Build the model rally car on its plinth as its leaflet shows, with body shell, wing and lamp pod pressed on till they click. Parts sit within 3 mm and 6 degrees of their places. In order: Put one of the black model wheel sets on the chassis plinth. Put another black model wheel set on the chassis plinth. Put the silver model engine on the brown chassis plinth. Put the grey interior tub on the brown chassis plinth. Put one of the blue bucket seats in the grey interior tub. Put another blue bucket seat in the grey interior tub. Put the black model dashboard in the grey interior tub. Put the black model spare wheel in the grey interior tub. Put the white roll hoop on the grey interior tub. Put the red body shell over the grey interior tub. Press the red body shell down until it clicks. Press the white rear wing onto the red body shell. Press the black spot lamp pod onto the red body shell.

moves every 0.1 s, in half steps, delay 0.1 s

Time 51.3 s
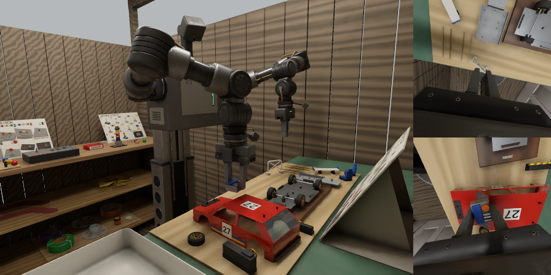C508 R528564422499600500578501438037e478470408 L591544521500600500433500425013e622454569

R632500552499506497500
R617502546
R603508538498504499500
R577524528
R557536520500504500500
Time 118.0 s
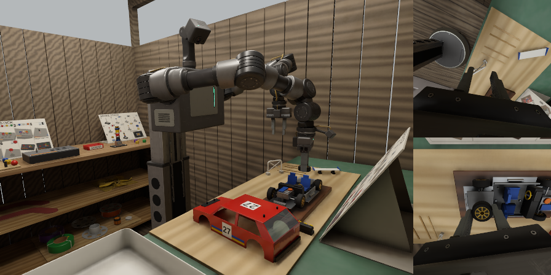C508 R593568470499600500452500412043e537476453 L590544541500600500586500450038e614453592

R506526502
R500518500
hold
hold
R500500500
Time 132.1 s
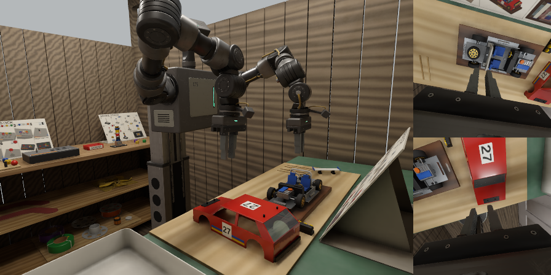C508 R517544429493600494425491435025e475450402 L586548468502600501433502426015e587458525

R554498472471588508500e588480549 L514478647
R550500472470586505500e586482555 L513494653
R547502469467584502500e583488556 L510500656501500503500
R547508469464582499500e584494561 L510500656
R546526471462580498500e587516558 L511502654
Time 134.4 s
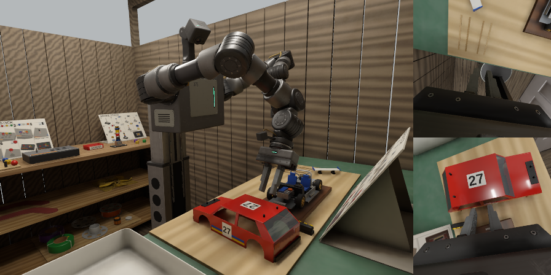C508 R542567414463586466432500574025e522468429 L592544543500600500433500426015e612449595

R495510496
R490518492
R485528488
R484536485
R484536485
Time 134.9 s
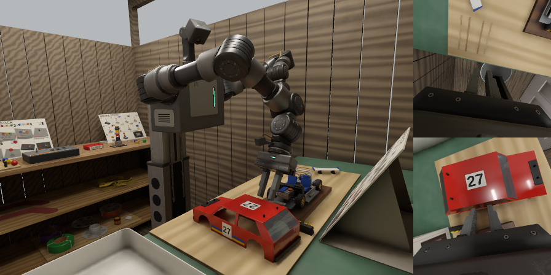C508 R540571412463586466432500574025e522470427 L592544543500600500433500426015e612449595

R487530489
R492518493501498498500
R497508497
R498502499
hold
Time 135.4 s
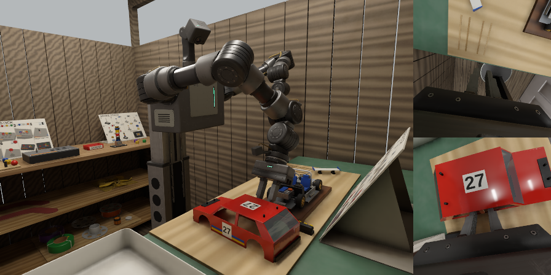C508 R538576410464587466432500573025e520474425 L592544543500600500433500426015e612449595

R498500499500500500475
hold
R500500500
hold
hold
hold
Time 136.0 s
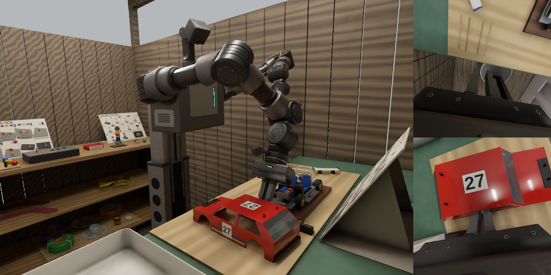C508 R538576410464587466432500573007e520474424 L592544543500600500433500426015e612449595

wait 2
R500492500
R500482500
R501464503499498502500e498468506
R503450508499494502500e498456510
R511430517499486502500e495440513 L499500502
R517418528499476502500e495432519
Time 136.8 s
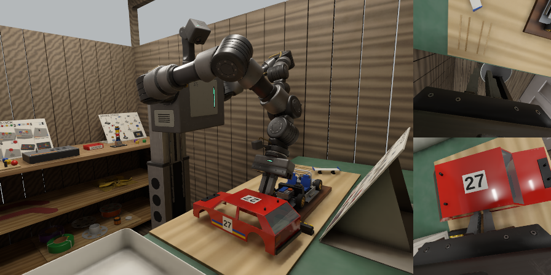C508 R539569411465587465430500571007e519466426 L592544543500600500433500426015e612449595

R527414541499464502500e500426532
R535418554499452502500e503426542
R545430571500440500500e508432550
R555446586500428500500e512440556
R562462595500418500500e518452563
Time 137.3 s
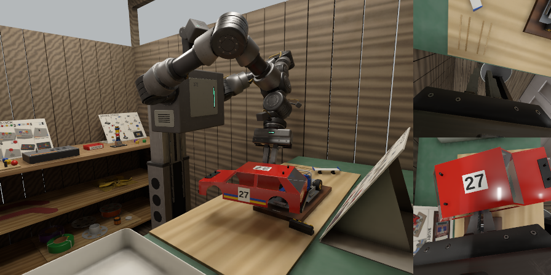C508 R547550424481587454408500539007e520449436 L592544543500600500433500426015e612449595

R565476603499414502500e520462564
R567488608500412500500e521474562
R566494607500412500500
R561498601500418500500
R555500595500424500500
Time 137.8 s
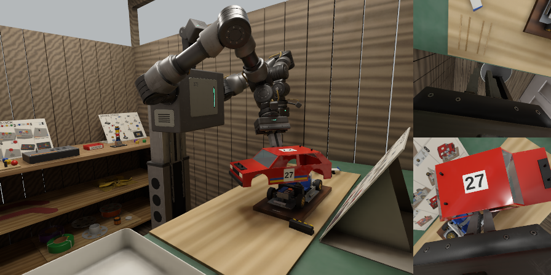C508 R562546447513587452404500473007e524443448 L592544543500600500433500426015e612449595

R547500578501438498500
R535500563501450498500
R526510544501466498500
R516522530500478500500
R509534516500488500500e516524508
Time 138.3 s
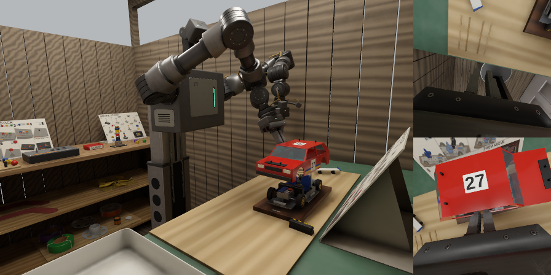C508 R573547466536587465430500428007e527445452 L592544543500600500433500426015e612449595

R503544508500494500500
R501544503e519544495
R500540500e517552485
R498532499e512544485
R498526499e508530495
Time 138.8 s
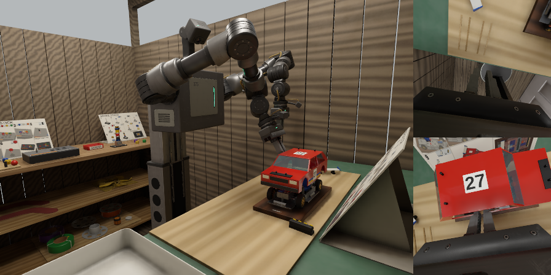C508 R574556468537587467434500425007e531453451 L592544543500600499433500426015e612449595

hold
R499504502
hold
R500500500498500499500
hold
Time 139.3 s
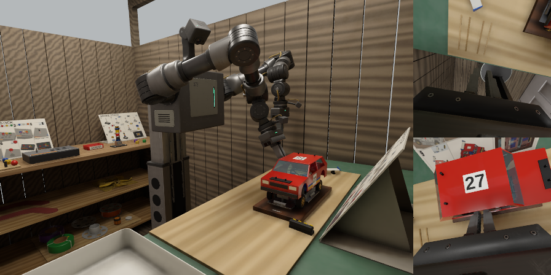C508 R574560468537587467433500425007e532457451 L592544543500600500433500426015e612449595

hold
hold
hold
R498498499499498497500
R498500499
R496502499
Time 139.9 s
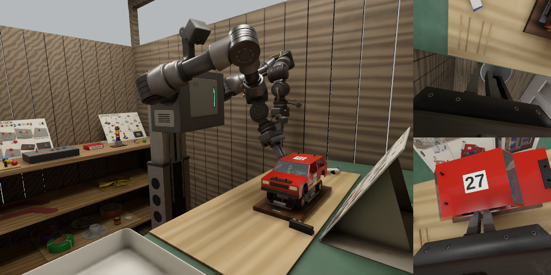C508 R574560467539586467434501425007e532457451 L592544543500600500433500426015e612449595

R498504499
R500506500
R500508500
R500508500
R500510500
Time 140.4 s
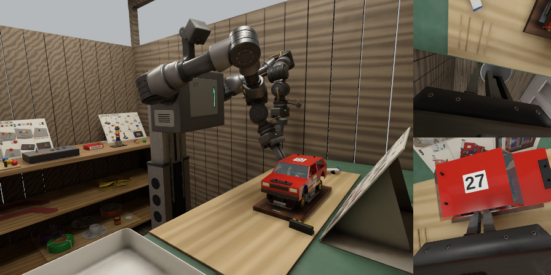C508 R573562467539586467434501425007e532458451 L592544543500600500433500426015e612449595

R500510500
R498510499
R498510499
R500510500e502518490
R500508500e501524486
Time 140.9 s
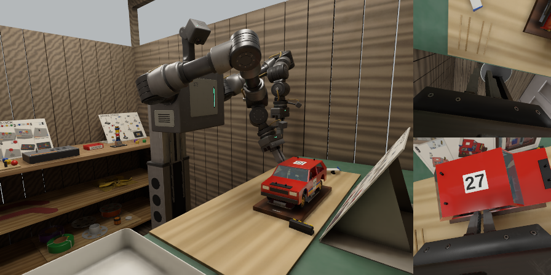C508 R573565467538586467434500425007e533461450 L592544543500600500433500426015e612449595

R500508500e501524486
R498510499
R500510500
R500510500
R500510500
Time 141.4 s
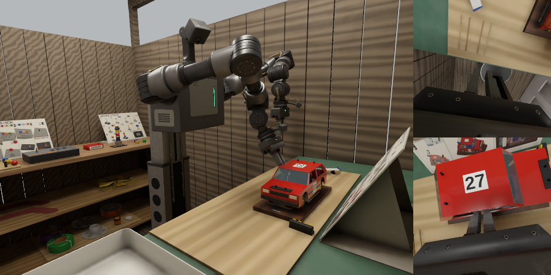C508 R574567467539586467434501425007e533466448 L592544543500600500433500426015e612449595

R499510502
R500510500
hold
hold
hold
R500500500
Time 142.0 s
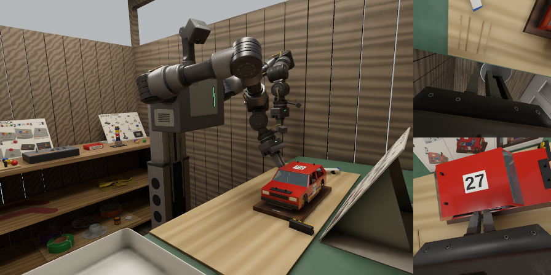C508 R573569467538586467434500425007e534467448 L592544543500600500433500426015e612449595

hold
R500500500
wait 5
R500500500500500500512
hold
hold
hold
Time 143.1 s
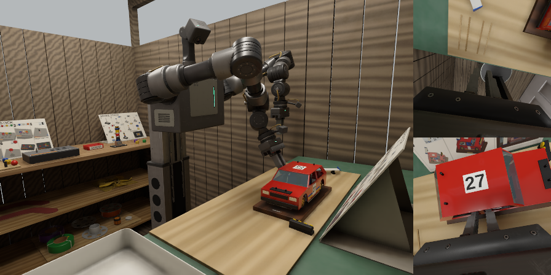C508 R573569468538586467434500425019e534467448 L592544543500600500433500426015e612449595

hold
R497498501
R495494502
R488478508
R482462514
R482456514
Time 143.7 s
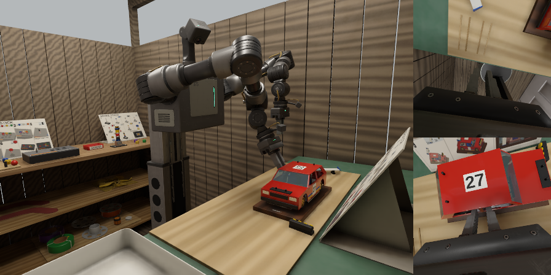C508 R572565469538586467434500425019e533464449 L592544543500600500433500426015e612449595

R487460510502500501500
R498466499504500506500
R510472487510500513500
R524484471519500522500
R534494457528500532500
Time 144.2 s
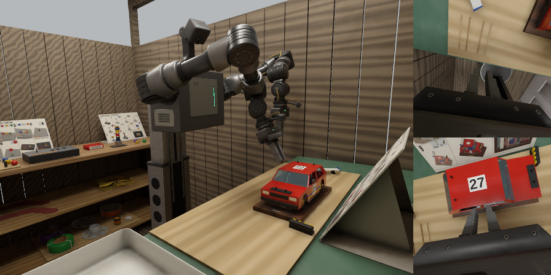C508 R572557468531591472434500425019e529458443 L592544543500600499433500426015e612449595

R540502451534500539500
R542504452534500539500
R537504461531498531500
R527506470523498524500
R514510482514500514500
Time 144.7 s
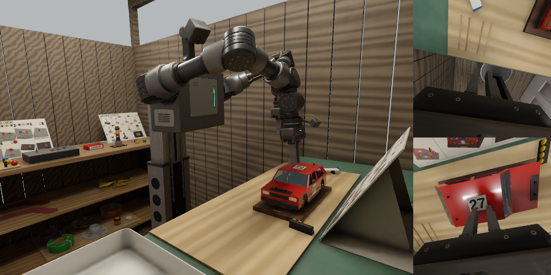C508 R580558458505600496435500424019e526462436 L592544543500600500433500426015e612449595

R505514491506500507500
R501516498501500503500
R500516500
R499520502
R500520500
